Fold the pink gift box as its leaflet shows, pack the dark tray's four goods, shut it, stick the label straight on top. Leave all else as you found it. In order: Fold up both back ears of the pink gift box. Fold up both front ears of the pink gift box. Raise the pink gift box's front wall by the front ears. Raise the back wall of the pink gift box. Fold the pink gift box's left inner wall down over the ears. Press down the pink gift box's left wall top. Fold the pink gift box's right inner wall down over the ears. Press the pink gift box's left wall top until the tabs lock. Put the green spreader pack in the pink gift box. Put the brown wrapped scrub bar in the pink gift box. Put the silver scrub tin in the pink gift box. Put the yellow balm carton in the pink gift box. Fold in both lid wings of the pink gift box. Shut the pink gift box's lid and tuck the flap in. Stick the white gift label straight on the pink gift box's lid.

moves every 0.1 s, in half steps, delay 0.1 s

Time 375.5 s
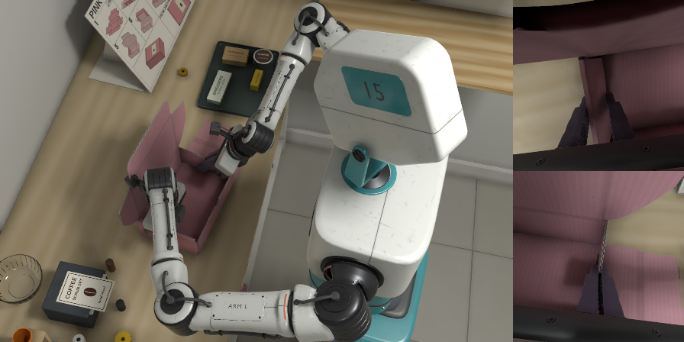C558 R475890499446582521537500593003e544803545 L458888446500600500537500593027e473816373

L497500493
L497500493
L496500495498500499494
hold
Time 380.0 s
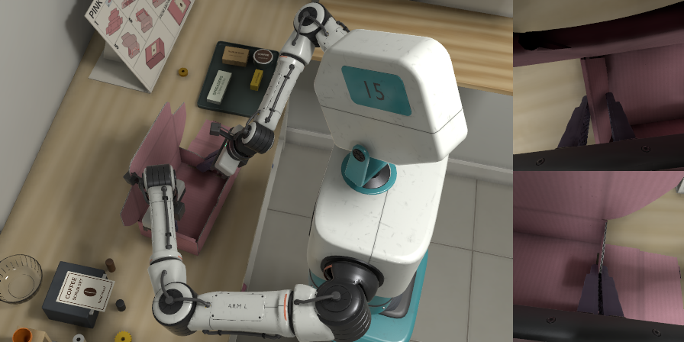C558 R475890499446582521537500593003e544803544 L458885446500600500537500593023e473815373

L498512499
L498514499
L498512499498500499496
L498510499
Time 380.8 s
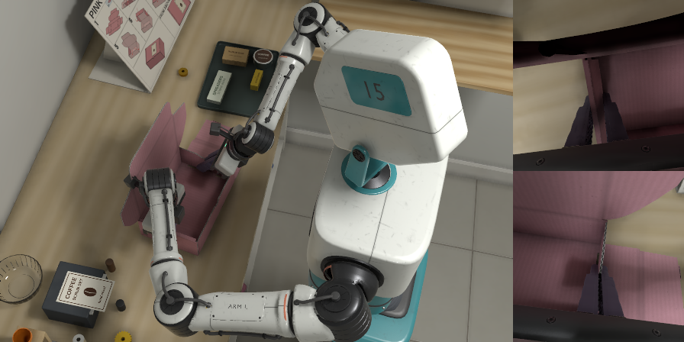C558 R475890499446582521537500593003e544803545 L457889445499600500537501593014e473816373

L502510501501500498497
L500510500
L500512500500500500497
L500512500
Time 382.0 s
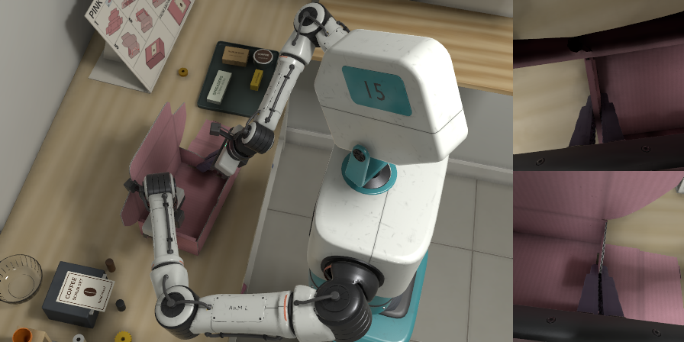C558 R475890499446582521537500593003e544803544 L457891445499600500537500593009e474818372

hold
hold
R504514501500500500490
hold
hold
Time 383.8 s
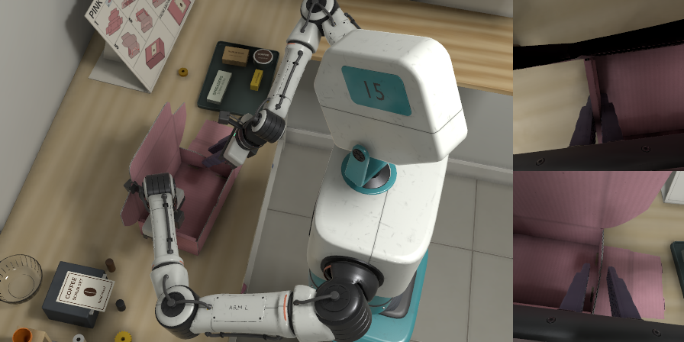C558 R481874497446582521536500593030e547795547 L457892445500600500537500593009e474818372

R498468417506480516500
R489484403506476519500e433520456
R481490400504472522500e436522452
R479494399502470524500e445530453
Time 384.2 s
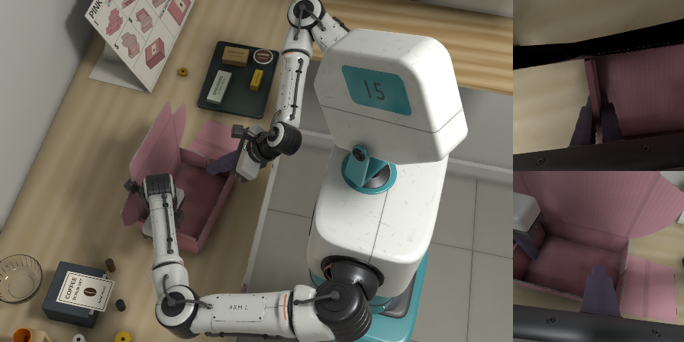C558 R481866480434574515523500597000e537796541 L457892445500600500537500593008e474818372

R475500398501466526500e454532454
R469504399500462527500e464530457
R467508402500462527500e471528465
R467510405498464526500e476526468
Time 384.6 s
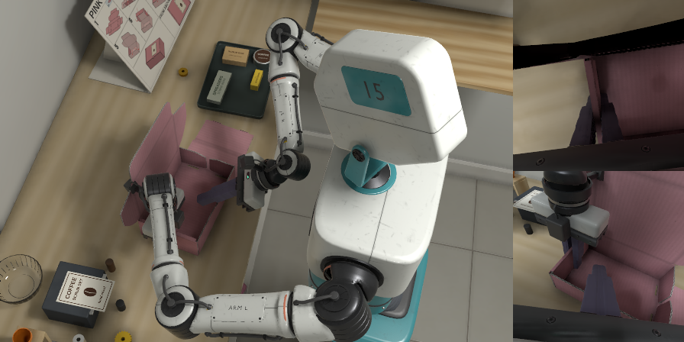C558 R475866454418557495494501600000e525804528 L457892445500600500537500593008e474818372

R469512426497474518500e482522470
R473516451499486509500e484516474
R483512476499494504500
hold
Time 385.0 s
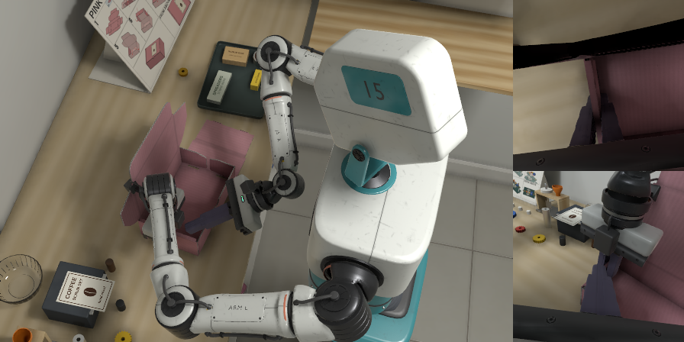C558 R469869440414547480478500597000e521809522 L457892445500600500537500593009e474818372

hold
hold
hold
R500500500
R500504500
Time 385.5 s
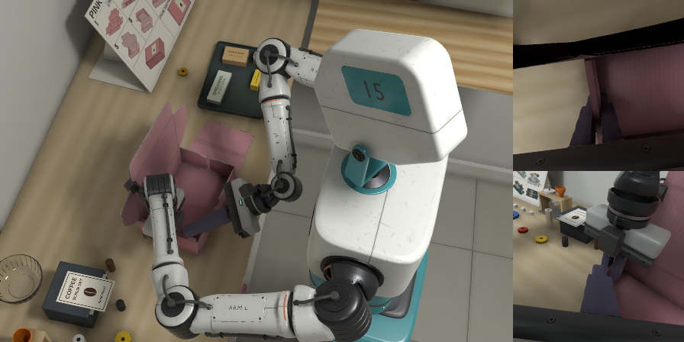C558 R469869440414547480477500597000e521808522 L457892445500600500537500593009e474818372

R500508500
R500512500
R500512500
R500512500
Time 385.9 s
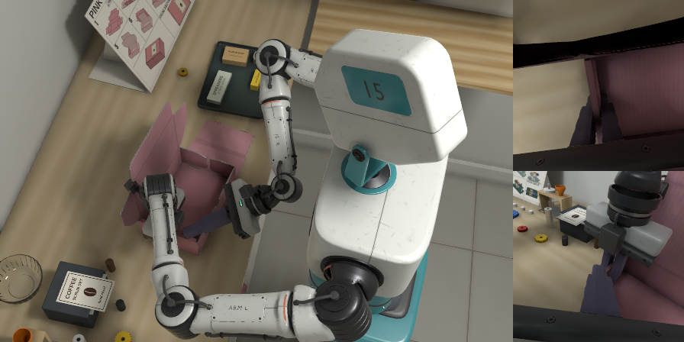C558 R469870440414547480477500597000e521810522 L457892445500600500537500593009e474818372

R500514500
R500516500
R500520503
R500526503
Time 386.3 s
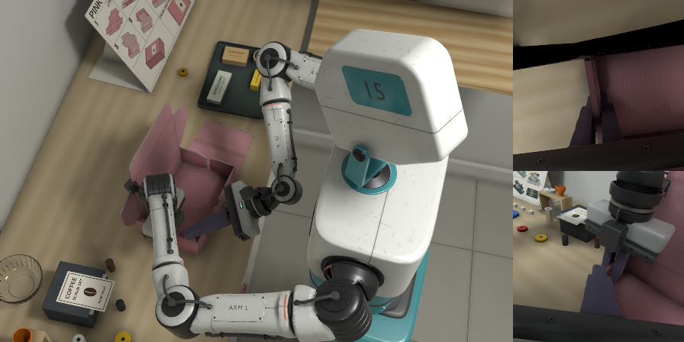C558 R469871439413545480477500597000e522811522 L457892445500600500537500593009e474818372

R503530502502500494500
R504534505
R505536506
hold
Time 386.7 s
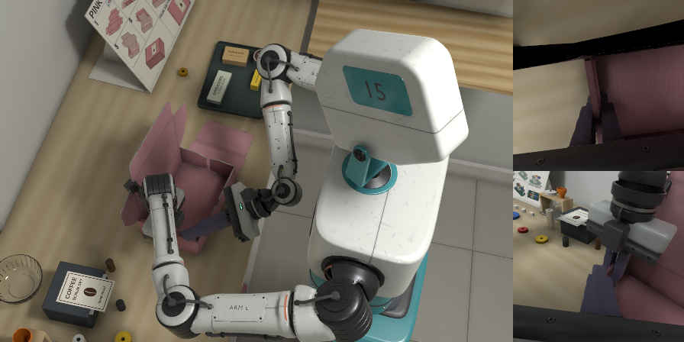C558 R468872439412543479477500597000e522813522 L457892445500600500537500593008e474818372

hold
L498506499500500500510
L500502500500500500505
L500500500
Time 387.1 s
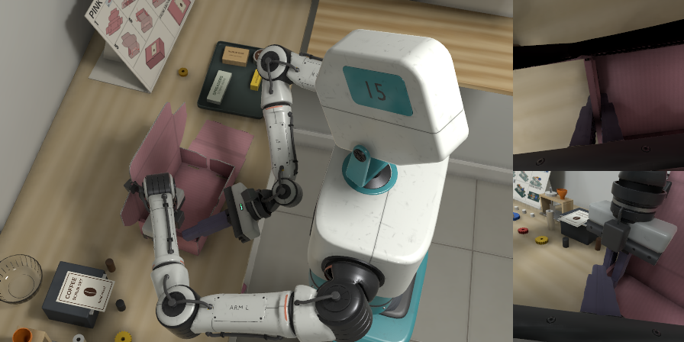C558 R468872439412542479477500597000e522813522 L457892445500600500537500593008e474818372

L499498502
L497498498
hold
hold
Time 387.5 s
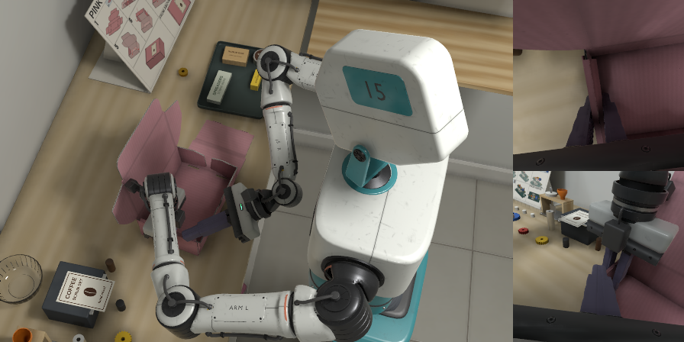C558 R468872438412542479477500597000e522813522 L457892445500600500537500593014e474818372

hold
hold
hold
hold
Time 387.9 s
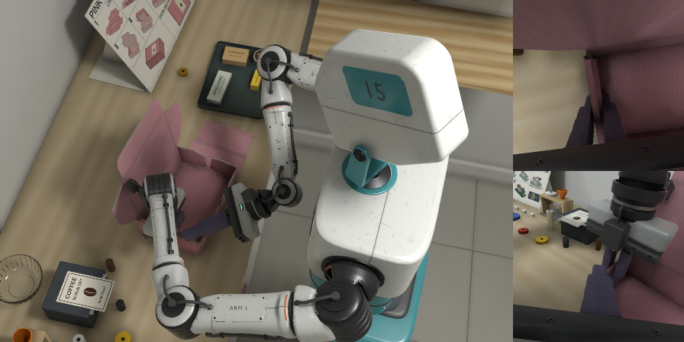C558 R468872438412542479477500597000e522813522 L457892445500600500537500593014e474818372

hold
hold
L497502500
hold
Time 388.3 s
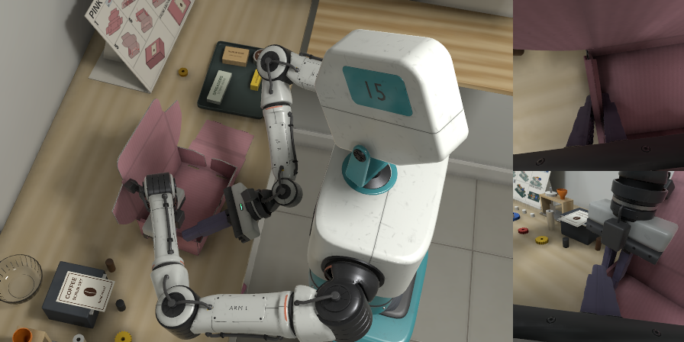C558 R468872439412542479477500597000e522813522 L457892445500600500537500593014e474818372

hold
hold
L497502500
hold
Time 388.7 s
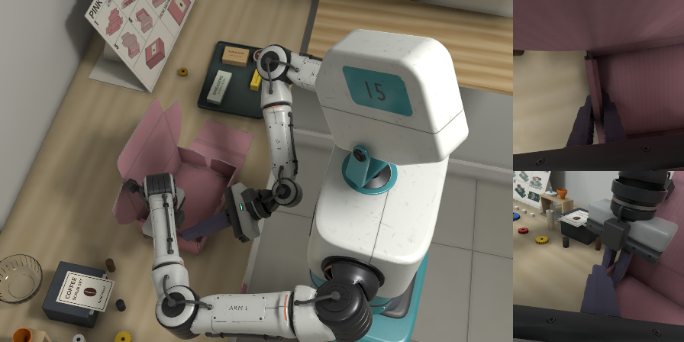C558 R468872439412542479477500597000e522813522 L457892445500600500537500593014e474818372

hold
R506524509e496490499 L497502500500500500497
R506512509 L497500500500500500497
R506500509 L497498500
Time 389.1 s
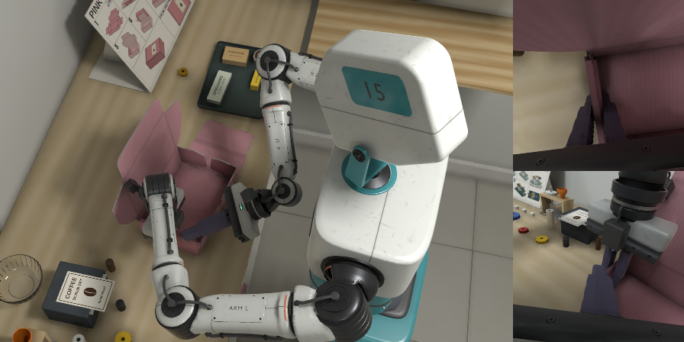C558 R468872439413544479477500597000e522811522 L457892445500600500537500593011e474818372

R506490509500502493500 L498496499500500500497
R503490510490506493500
R500494507482510494500
R500498507477514494500e512510511
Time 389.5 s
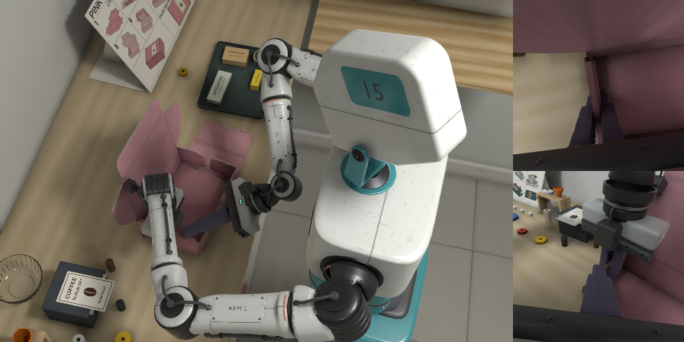C558 R469870440414547480480505598000e523810524 L456892444500600500537500593009e474818372

R500498507476514495500 L500500503500500500497
R500500507476512495500
R500500507479512495500
R499500504487508498500
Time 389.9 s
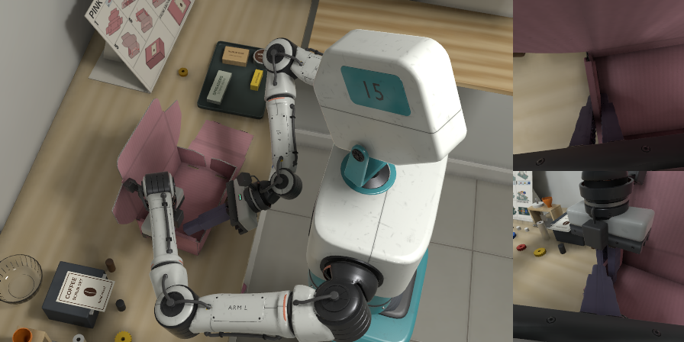C558 R469870442414547480490523597000e526813527 L457892445500600499537501593009e474818372

R502502501496502499500
hold
R500500500
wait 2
L501500498
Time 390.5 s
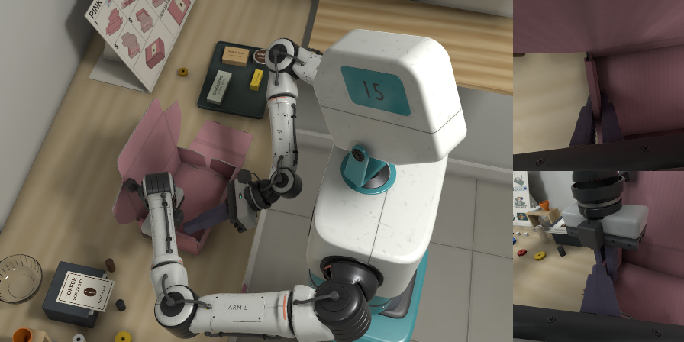C558 R469869442414547480493527596000e527815527 L457892445500600500537501593009e474818372

L503498500
hold
hold
L500500500
hold
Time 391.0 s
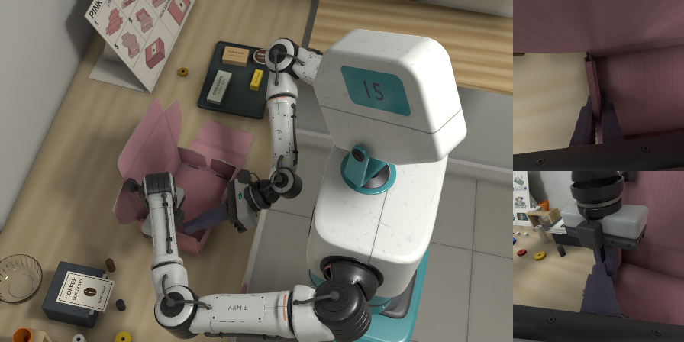C558 R469869442414547480492527596000e527815527 L457891445500600499537501593009e474818372

R500504500
R500508500
R500510500
R500512500
R500512500e500504497
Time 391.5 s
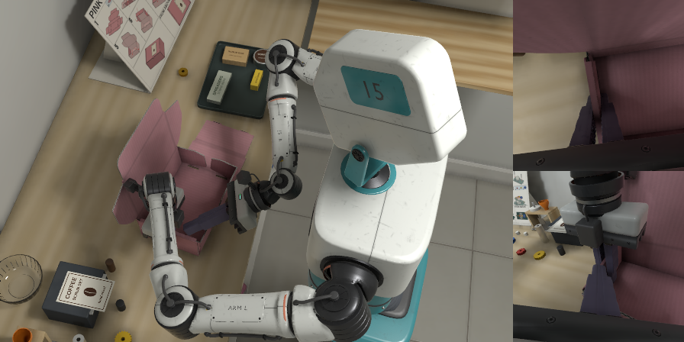C558 R469871442414547480492527596000e528815527 L457891445500600499537501593009e474818372

R500512500e498502496
R502514501e498502496
R502516501
R500520503
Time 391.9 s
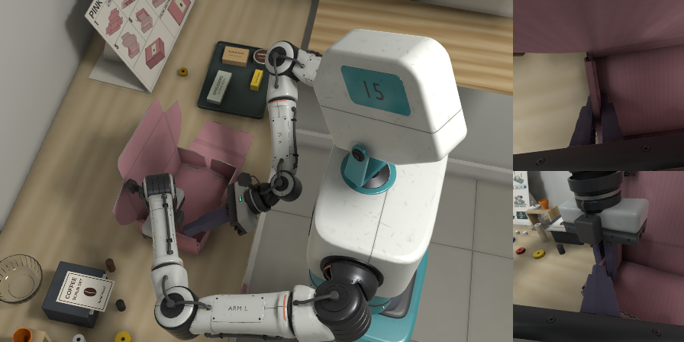C558 R469872442413546480492527596000e528816527 L457892444500600500537500593009e474818371

R500526503
R500530503
R502534504
R502538504
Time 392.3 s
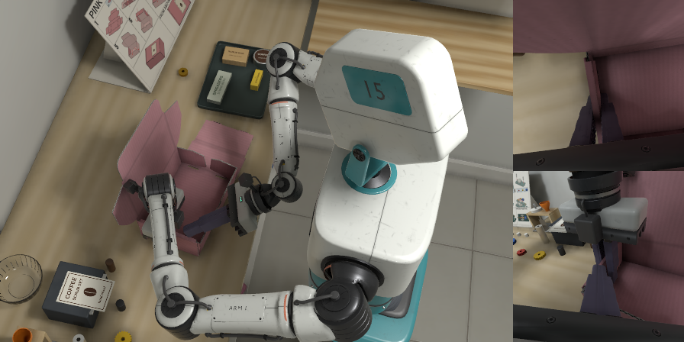C558 R469873442413544479491528596000e528817527 L457892444500600500537500593009e474818372

hold
R502538504
hold
hold
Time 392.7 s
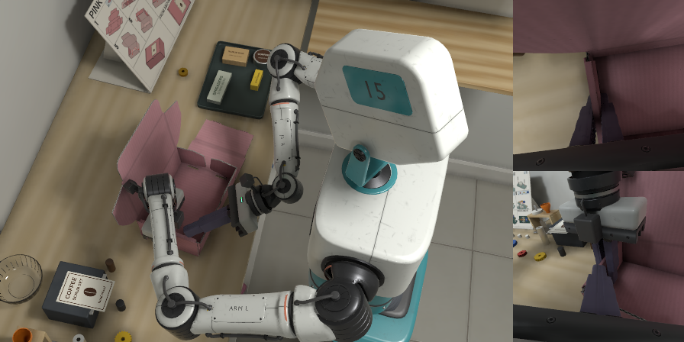C558 R469873442412542479491529595000e529818527 L457892444500600500537500593009e474818371

R505518504520492492500
R508498503535484496536e474458491
R510482503540482499500e470446491
R513468507536486501500
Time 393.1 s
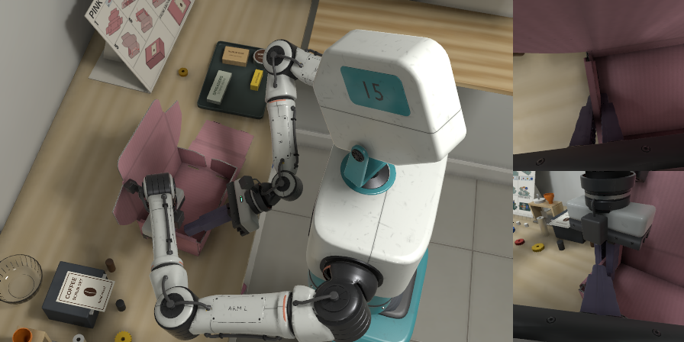C558 R470871442414546480482510598000e525811526 L457892445500600500537500593009e473818372

R518468540521504491500
R527482576508524479500e515462528
R534490593502536474500e521468530
R534492596502538474500e525472533
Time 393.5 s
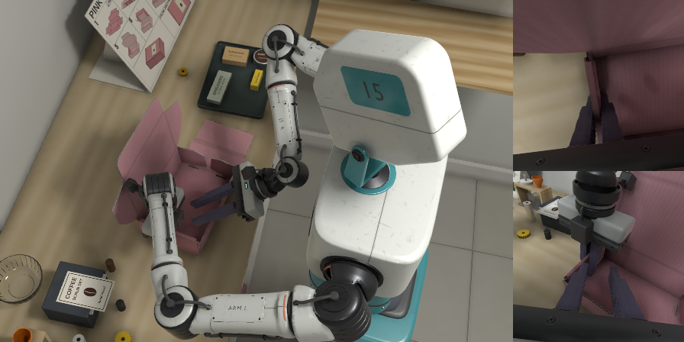C558 R475866456419558496496501600036e527803531 L457891445500600500537501593009e474818372

R530498595502536474500e532474538
R524502596499534474500e541472542
R520506598496530478500e555472547
R516510598495528479500e560474546
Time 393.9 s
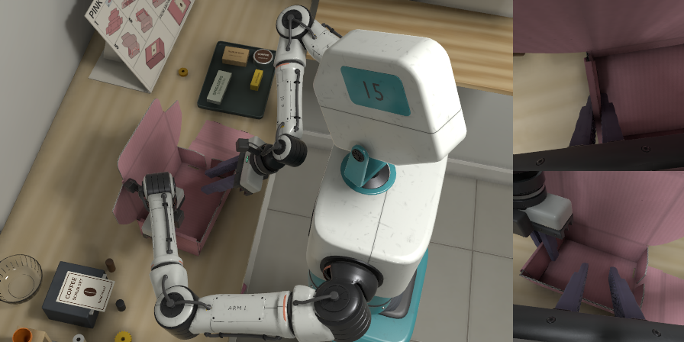C558 R481866478433573514521501598036e537797541 L457891445500600500537500593009e474818372

R513512598494528478500e563476543 Le498494499
R512512590495524479500 L500500500502500501511
R503516557497514488500 L498494503503500507500
R494520523 L495490506505500514500
